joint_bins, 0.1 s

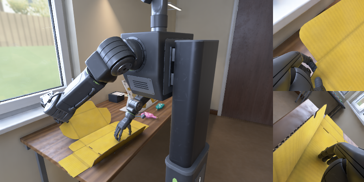R joints 45 39 -104 108 34 -29 3, 292 -26 14, 6 1 -100, 9 100 1, 77, tips 13 -4 104, 17 85 105, 3 86 105, -11 86 102, -23 84 88. L joints 44 23 -40 55 60 -70 8, 574 173 85, -45 -27 -85, -89 23 40, 0, tips 16 -36 86, 17 -50 89, 5 -38 53, -8 -34 48, -18 -34 43. Torso joints 811. Base. Camera -310 551 552, 63 -72 -29, -76 -65 -1

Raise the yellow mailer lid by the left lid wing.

128 128 128 128 128 128 128 242 128 128 128 128 128 128 128 128 128 128 128 128 128 128 128 128 128 128 128 128 128 128 0 128 128 128 128 128 128 128 128 128 128 128 128 128 128 128 128 128 128 128
